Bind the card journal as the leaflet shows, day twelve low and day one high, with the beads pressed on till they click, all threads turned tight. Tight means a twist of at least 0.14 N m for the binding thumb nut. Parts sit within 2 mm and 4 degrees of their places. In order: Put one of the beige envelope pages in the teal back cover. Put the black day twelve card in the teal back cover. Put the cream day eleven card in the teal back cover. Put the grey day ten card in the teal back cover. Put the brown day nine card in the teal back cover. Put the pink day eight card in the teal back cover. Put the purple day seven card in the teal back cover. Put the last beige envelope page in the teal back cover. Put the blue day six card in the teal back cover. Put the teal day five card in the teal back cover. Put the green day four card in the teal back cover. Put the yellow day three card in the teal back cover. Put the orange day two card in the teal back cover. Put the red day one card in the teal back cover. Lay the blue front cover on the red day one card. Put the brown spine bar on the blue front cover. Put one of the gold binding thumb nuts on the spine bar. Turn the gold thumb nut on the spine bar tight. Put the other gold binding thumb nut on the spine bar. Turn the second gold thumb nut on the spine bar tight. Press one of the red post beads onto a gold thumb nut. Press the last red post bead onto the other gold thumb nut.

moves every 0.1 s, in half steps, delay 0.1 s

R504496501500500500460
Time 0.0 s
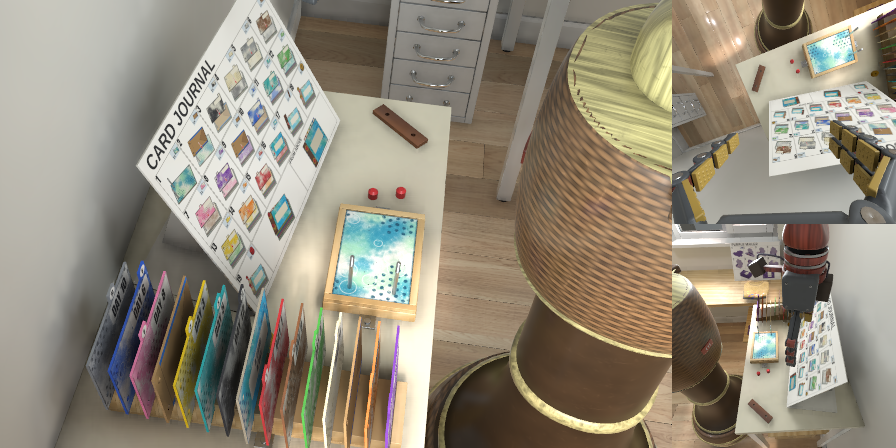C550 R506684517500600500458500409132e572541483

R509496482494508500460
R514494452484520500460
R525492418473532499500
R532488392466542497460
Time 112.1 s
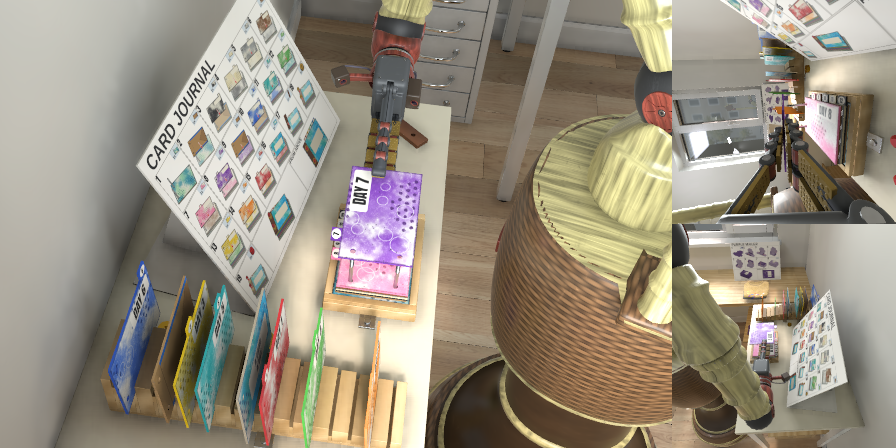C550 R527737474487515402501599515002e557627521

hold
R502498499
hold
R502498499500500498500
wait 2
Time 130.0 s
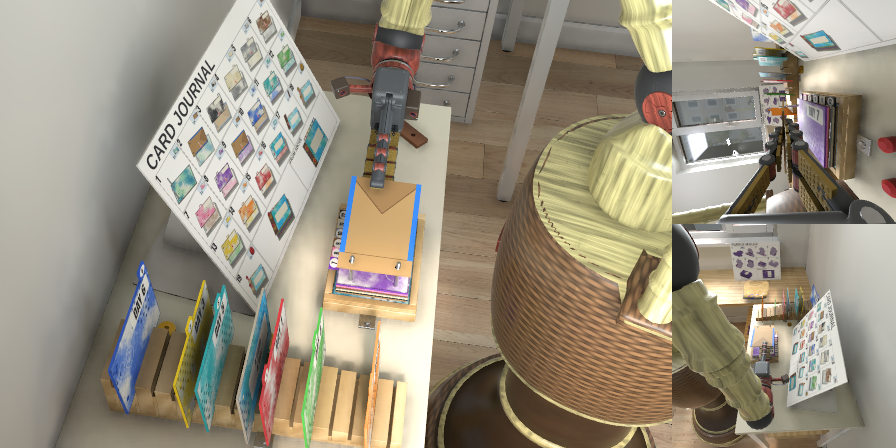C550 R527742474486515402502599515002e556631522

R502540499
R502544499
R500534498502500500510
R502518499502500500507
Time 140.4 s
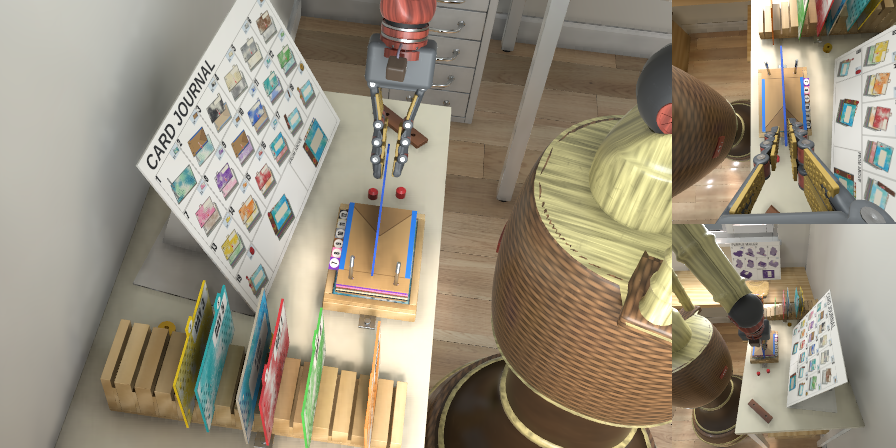C550 R530735476494587450401501513013e584589480

R500514506421500511500
R502514507421502511500
R505514505425502512500
R504512507427502510500
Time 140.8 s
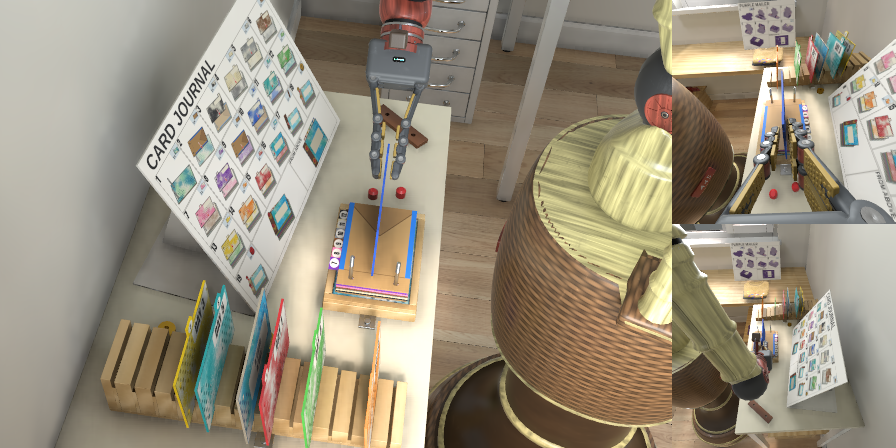C550 R530739478489547412401500513013e568611508

R503510505432502509500
R503508505442500508500
R503506503455500507500
R502504500472500505500
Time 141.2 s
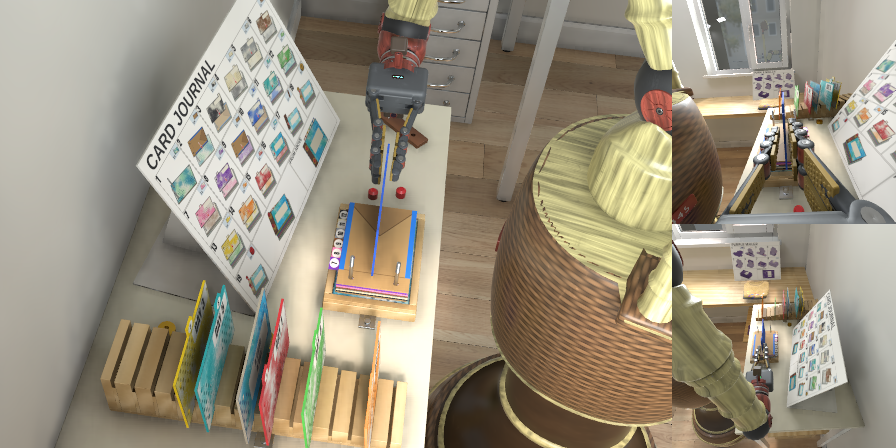C550 R530741480488507401401500512013e560636525

R503502497485502502487
R503498497
R502496499498500500500
hold
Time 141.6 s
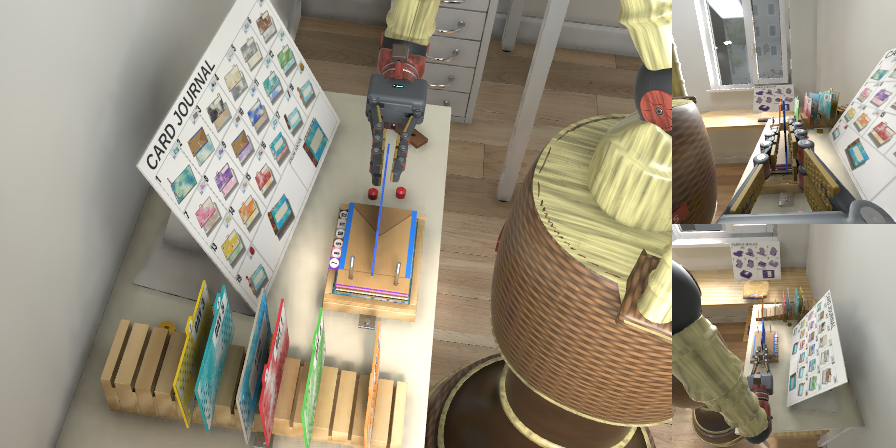C550 R531741480487500401401499513013e559641527

hold
hold
hold
hold
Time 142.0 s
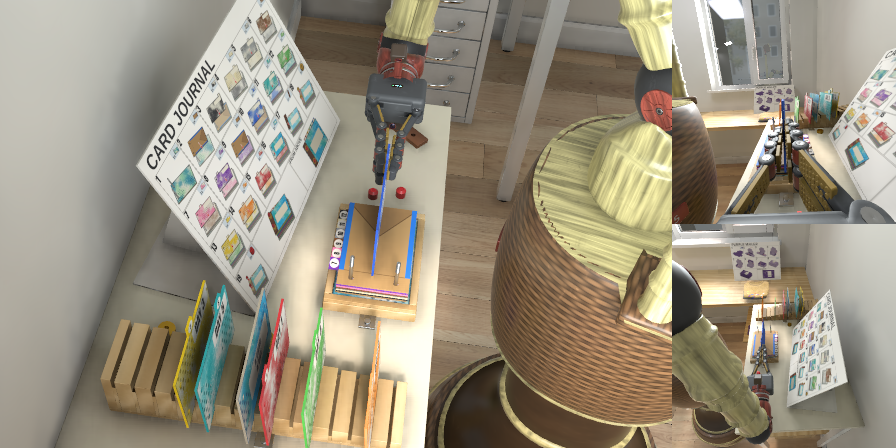C550 R531741480487499401401500513002e558641527

hold
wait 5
R499500496
hold
Re503506488
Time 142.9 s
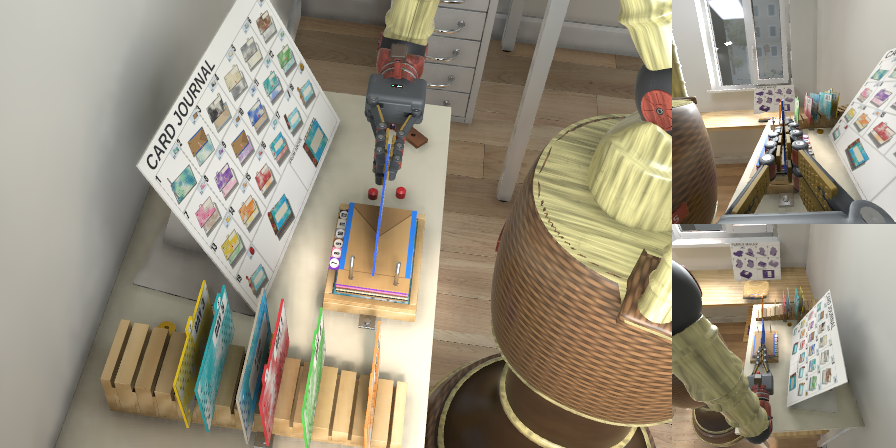C550 R530741480487499401401500513002e558641527

hold
hold
R499492496501500488500
R499486496499502471500
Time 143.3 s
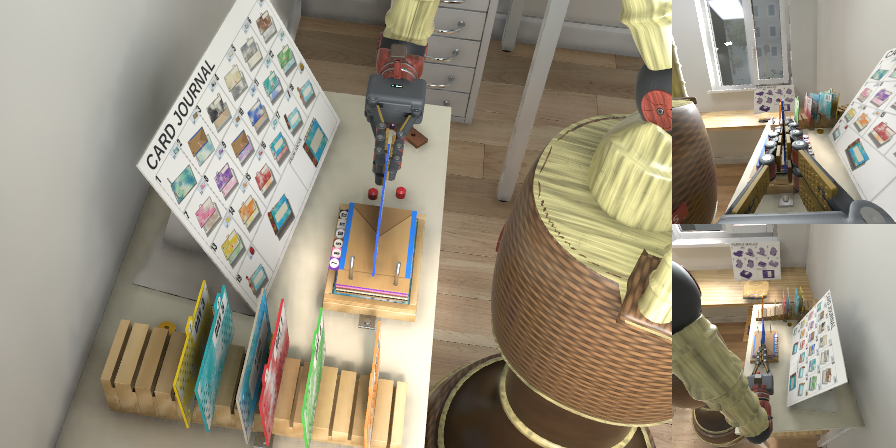C550 R530741479487500401401503513002e559641526

R499482498499502446500
R499484498498502425500
R496486499497504415500
R496490499496506410500
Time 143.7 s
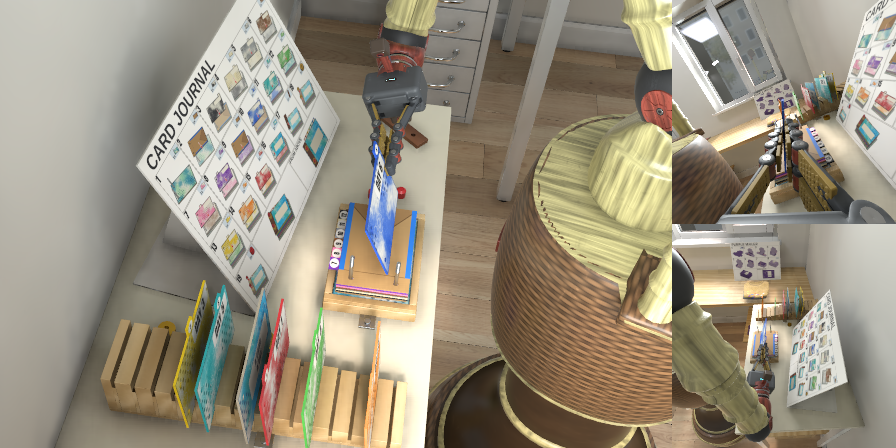C550 R529738479486505401414549514002e559635525

R498490500497506408500
R496488499497508408500
R497488497498510411500
R497490495497510415500
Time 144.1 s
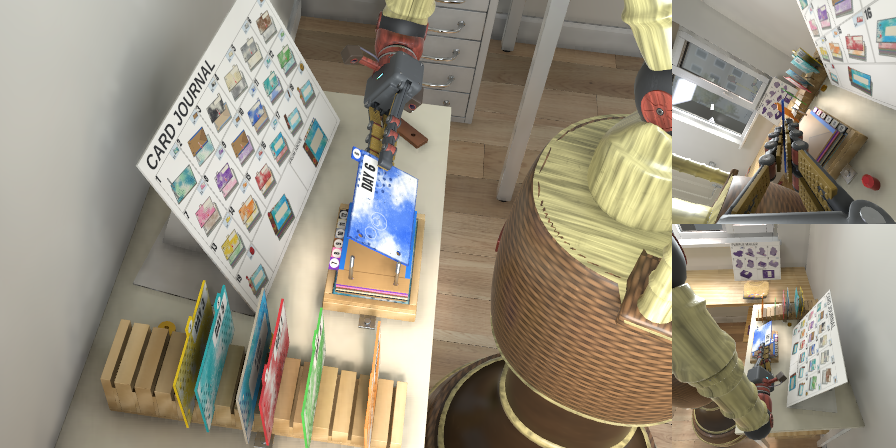C550 R528736479486511402463592516002e560629524

R497496489498508429500
R497498481498506450500
R498502477500504475500
R498502477500502492500
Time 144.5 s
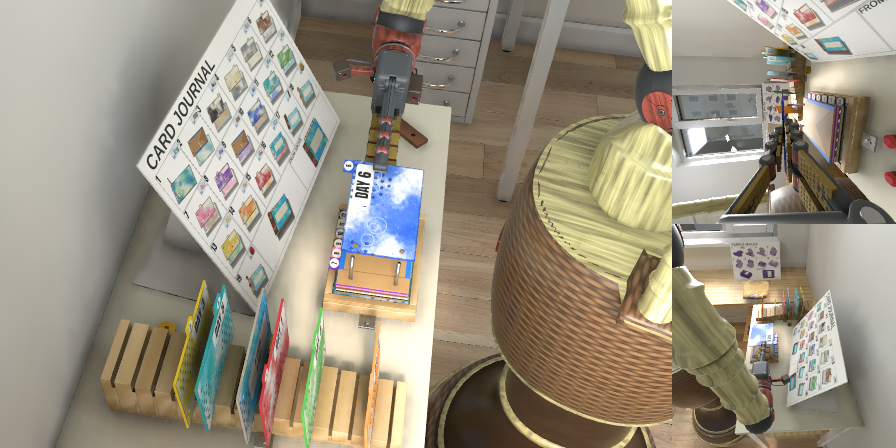C550 R527737476487515402501599515002e558626521

R500502485
R501498494
hold
hold
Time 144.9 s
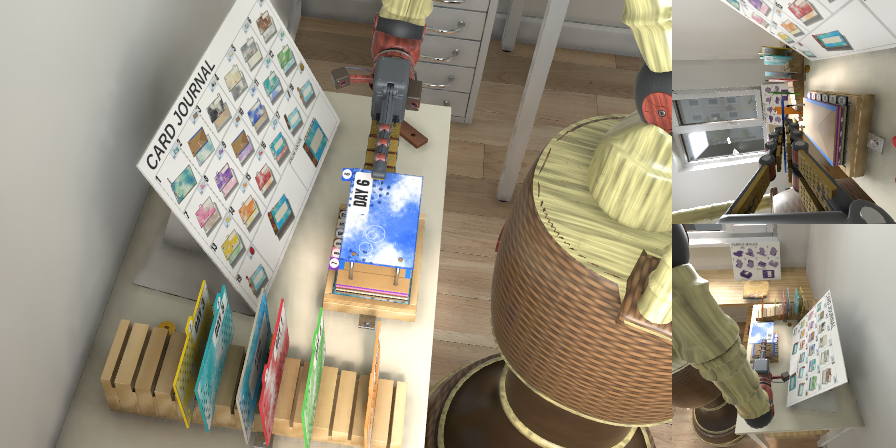C550 R527737474487515402501599515002e558626521

hold
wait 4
R500502500
R500506502
R500510500
